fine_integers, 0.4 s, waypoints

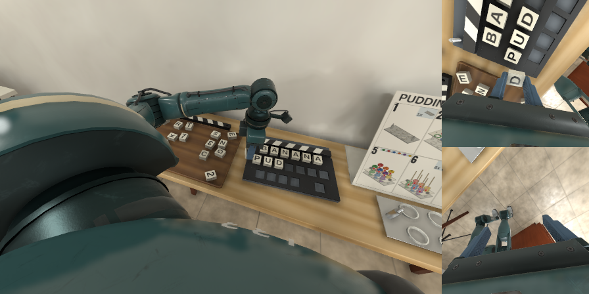R 307 -300 246, 0 1 -100, 0 -100 -1, 110. L 420 253 80, -2 2 -100, -77 -63 0, 33. Base. Head 45 47. Camera 86 56 508, 48 48 -74, 70 -71 0
30675,-30029,24601,-31360,5,-17,11000,42036,25310,8023,-28257,13392,394,3316,0,0,0,7822,8257

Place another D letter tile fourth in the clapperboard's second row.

30682,-30027,24604,-31351,4,-16,11000,48794,16592,7449,-27274,15259,184,2816,-13,3,1,7819,8257
